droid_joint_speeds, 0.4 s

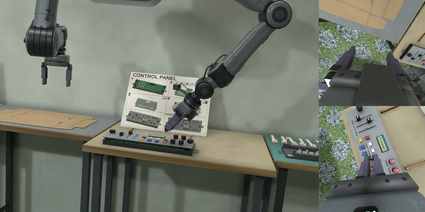R joints 20 68 -109 112 13 -9 -160, 128 -207 97, 19 57 -80, 95 -31 0, 15. L joints -30 -5 10 130 5 -100 -16, 253 299 215, 0 0 -100, 0 -100 0, 94. Torso joints 657. Base. Camera -1247 -235 401, 99 5 -16, 7 -99 8

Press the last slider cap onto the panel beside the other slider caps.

[0.14, -0.49, 0.10, -0.22, -0.33, 0.08, -0.05, 1.00, 0.00, 0.00, -0.01, 0.00, 0.00, 0.00, 0.01, 0.00, 0.000, 0.000, 0.000, 0.000]
